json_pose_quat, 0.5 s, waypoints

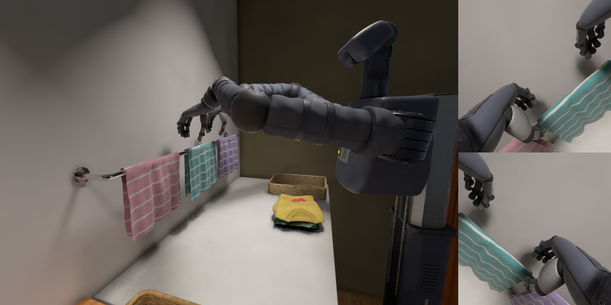R 622 -228 401, 20 -4 -98, 98 -3 21, 45, tips 15 17 124, 21 76 126, 4 77 125, -13 77 121, -28 79 109. L 652 -40 401, 20 -4 -98, -94 27 -21, 44, tips 15 -17 124, 21 -76 126, 4 -76 126, -13 -77 121, -28 -79 109. Base. Camera 327 802 492, 21 -96 -18, -98 -21 -3
{"right": {"position": [0.622, -0.228, 0.401], "rotation": [0.084, 0.717, 0.690, 0.062], "gripper": 0.045, "thumb": [0.015, 0.017, 0.124], "index": [0.021, 0.076, 0.126], "middle": [0.004, 0.077, 0.125], "ring": [-0.013, 0.077, 0.121], "little": [-0.028, 0.079, 0.109]}, "left": {"position": [0.652, -0.040, 0.401], "rotation": [0.072, -0.599, 0.794, -0.076], "gripper": 0.044, "thumb": [0.015, -0.017, 0.124], "index": [0.021, -0.076, 0.126], "middle": [0.004, -0.076, 0.126], "ring": [-0.013, -0.077, 0.121], "little": [-0.028, -0.079, 0.109]}, "base": [0.000, 0.000, 0.000]}

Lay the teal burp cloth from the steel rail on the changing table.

{"right": {"position": [0.639, -0.232, 0.352], "gripper": 0.044, "index": [0.021, 0.077, 0.126]}, "left": {"position": [0.670, -0.044, 0.352], "rotation": [0.071, -0.597, 0.796, -0.075]}}
